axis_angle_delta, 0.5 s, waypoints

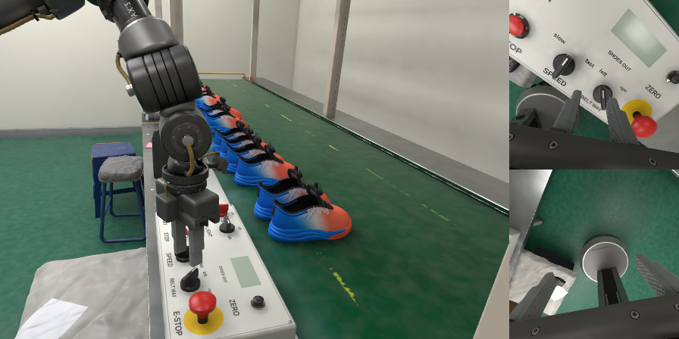R 457 14 1176, 0 0 -100, 0 -100 0, 110. L 446 494 886, 0 0 -100, 95 -31 0, 36. Camera 760 105 1236, -42 83 -37, 88 47 5

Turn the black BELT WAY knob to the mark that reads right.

right position: 0.0 0.1 0.0
left position: 1.4 -1.3 -3.0; rotation: 0.01 0.01 1.00 18.2
